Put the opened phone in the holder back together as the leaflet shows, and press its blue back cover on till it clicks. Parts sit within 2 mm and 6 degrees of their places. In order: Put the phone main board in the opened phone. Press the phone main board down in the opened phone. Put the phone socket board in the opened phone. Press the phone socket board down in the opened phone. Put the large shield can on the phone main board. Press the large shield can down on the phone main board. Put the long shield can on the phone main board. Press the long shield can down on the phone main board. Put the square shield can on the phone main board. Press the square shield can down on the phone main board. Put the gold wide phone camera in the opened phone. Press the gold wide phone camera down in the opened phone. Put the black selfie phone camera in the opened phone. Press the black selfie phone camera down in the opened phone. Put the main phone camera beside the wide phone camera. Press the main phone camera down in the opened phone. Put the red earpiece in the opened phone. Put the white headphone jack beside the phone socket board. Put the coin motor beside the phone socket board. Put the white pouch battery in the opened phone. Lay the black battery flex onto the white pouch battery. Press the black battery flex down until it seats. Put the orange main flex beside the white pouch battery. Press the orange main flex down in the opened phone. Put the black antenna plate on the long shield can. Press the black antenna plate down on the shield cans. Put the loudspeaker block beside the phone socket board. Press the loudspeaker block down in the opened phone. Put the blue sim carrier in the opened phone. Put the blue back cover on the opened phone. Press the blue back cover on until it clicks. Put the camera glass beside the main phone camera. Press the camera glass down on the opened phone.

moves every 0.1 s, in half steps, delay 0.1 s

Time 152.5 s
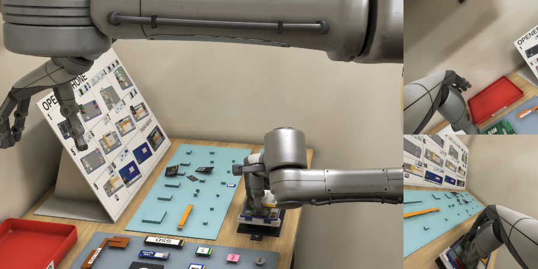C524 R528678560492598517488482598009t517533622i518569624m507547580r489544571e623639518 L440611495500600500597500477104t509510633i525388635m506387635r489387631e471537404

hold
hold
R501500498
hold
hold
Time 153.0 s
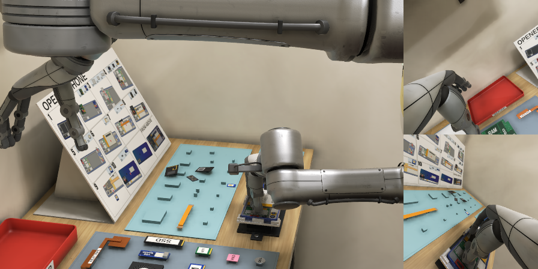C524 R528678561493598518491482598009t517533622i518569624m507547580r489544571e622639519 L440611495500600500597500477104t509510633i525388635m506387635r489387631e471536404

hold
hold
R502502501
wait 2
R502500501500502500500e495502511
Re493500519
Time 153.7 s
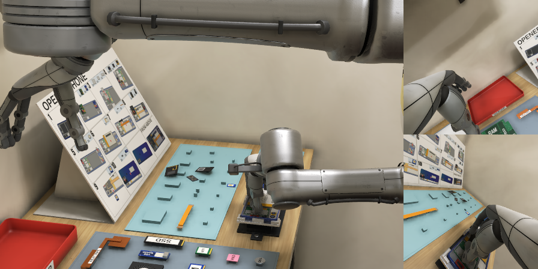C524 R528678561493598517491482598009t517533622i518569624m507547580r489544571e622639519 L440611495500600500597500477104t509510633i525388635m506387635r489387631e471537404

R502500501500504500500e494500521
R502500501500504500500e492500520
R502502501500506500500e489500517
R502502501501508498500e486500513
Re488500510
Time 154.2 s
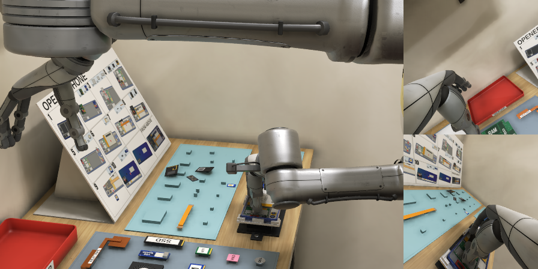C524 R528678561493598518495482598010t517532622i518569624m507547580r489544571e620639524 L440611495500600500597500477104t509510633i525388635m506387635r489387631e471536404

hold
hold
R502500501
R503500504
hold
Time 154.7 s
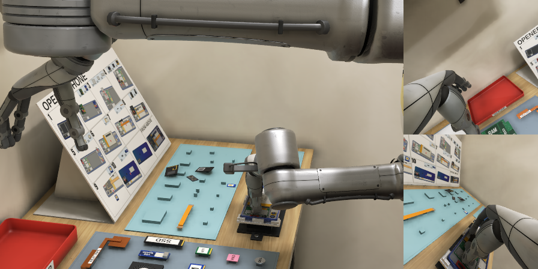C524 R528678561494598518496482598010t517532622i518569624m507547580r489544571e620639524 L440611495500600500597500477104t509510633i525388635m506387635r489387631e471536404

R503500504
hold
R502502501
R502502501t500502500
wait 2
Rt501503500
R503500499
hold
R503500499
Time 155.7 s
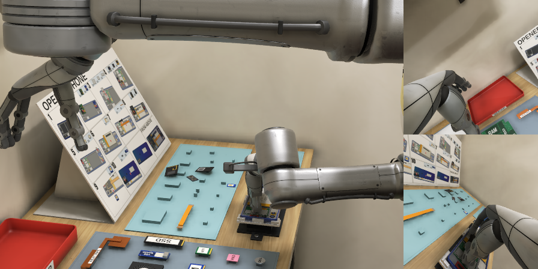C524 R528678561494598518496482598010t517532622i518569624m507547580r489544571e620639524 L440611495500600500597500477104t509510633i525388635m506387635r489387631e471536404

R503498499
R503496499
R503492499t500502499
R501490498
R501492498t500500499
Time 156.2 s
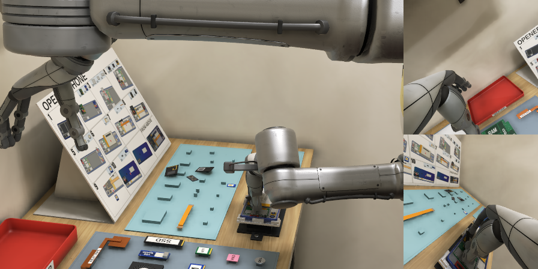C524 R528677561494598518497482598008t517534622i518569624m507547580r489544571e620639524 L440611495500600500597500477104t509510633i525388635m506387635r489387631e471536404

Rt500499500
Rt500498501
hold
R502498501497498501500
R503492504480482499500
R504488506464462495500e526484554
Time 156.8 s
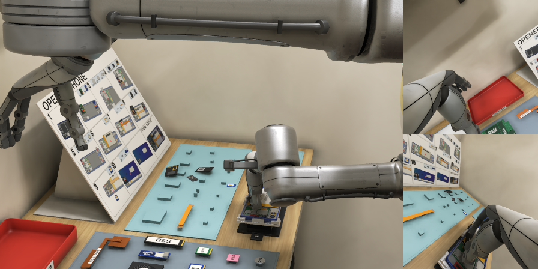C524 R528676561494599512492488599009t517533622i518569624m507547580r489544571e621638526 L440611495500600500597500477104t509510633i525388635m506387635r489387631e471536404

R503484508454438490500e532472591
R500484509452420484500e527458622
R499486506462412483500e516448632
R498490504474412485500
R498494499488412492500
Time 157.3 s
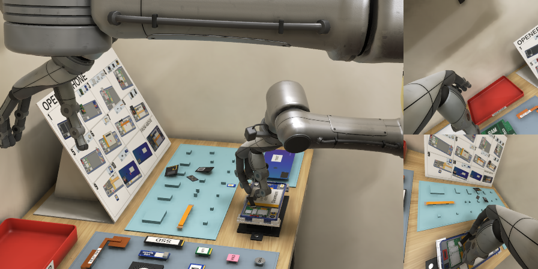C524 R529674562514597479432525569010t517533622i518569624m507547580r489544571e628627554 L440611495500600500597500477104t509510633i525388635m506387635r489387631e471537404

R502498496498414504500
R505502496504416518500
R509506496505420530500
R511510497504434536500
R510512498501452537500
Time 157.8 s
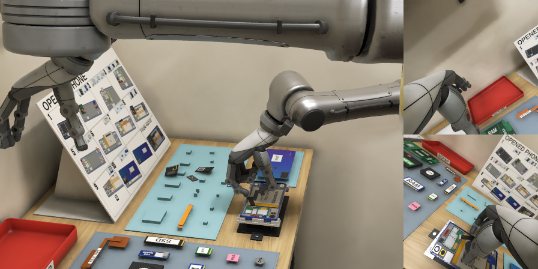C524 R529675562509599492401510506010t517533622i518569624m507547580r489544571e637611572 L440611495500600500597500477104t509510633i525388635m506387635r489387631e471536404

R506512501501474525500
R502512501
R501512498
R501508498
R505502498499502502500
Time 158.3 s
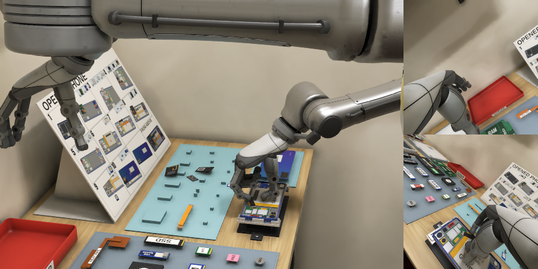C524 R530678562499600493400499495010t517533622i518569624m507547580r489544571e640608572 L440611495500600500597500477104t509510633i525388635m506387635r489387631e471537404

R507498499499504502500
R507498499500510500500
R507498499500516500500
R509498500500524500500
R509498500502528501500
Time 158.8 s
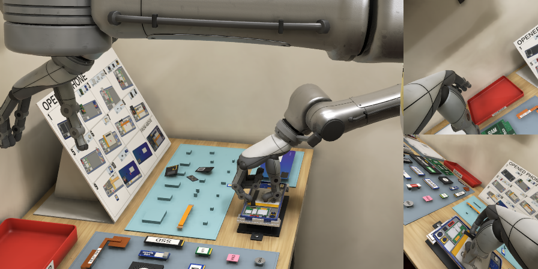C524 R531678562498600492400498504010t517533622i518569624m507547580r489544571e644612566 L440611495500600500597500477104t509510633i525388635m506387635r489387631e471537404

R507498499503526499500
R508500497501526498500
R506500496500524500500
R505498494502522501500
R505498496502518501500
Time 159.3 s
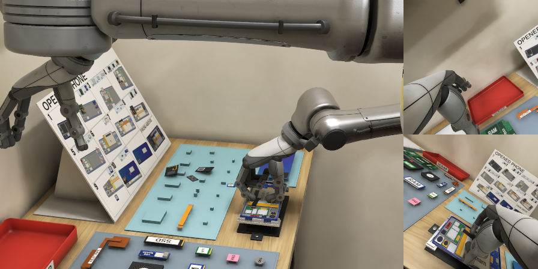C524 R533678562496600493404498529010t517533622i518569624m507547580r489544571e646620551 L440611495500600500597500477104t509510633i525388635m506387635r489387631e471537404

R503498495500514500500
R503498495500510500500
R502498496500508500500
hold
hold
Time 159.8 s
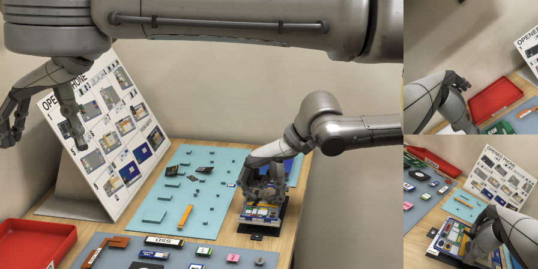C524 R533678562496600493407499538010t517533622i518569624m507547580r489544571e646623545 L440611495500600500597500477104t509510633i525388635m506387635r489387631e471537404

hold
R499496497504498505500
R495496497509496509500
R491496500511496514500
R489496503511496517500
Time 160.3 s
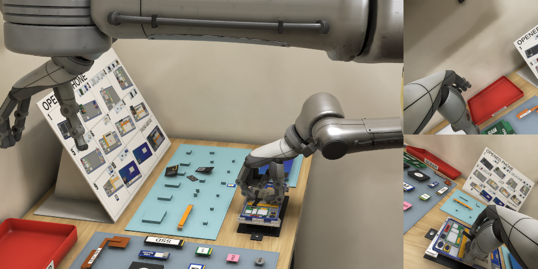C524 R531678562490599498407491536010t517533622i518569624m507547580r489544571e647624542 L440611495500600500597500477104t509510633i525388635m506387635r489387631e471537404

R488496505511494514500
R489498503508496511500
R492498503505498507500
R495500502
R496500500
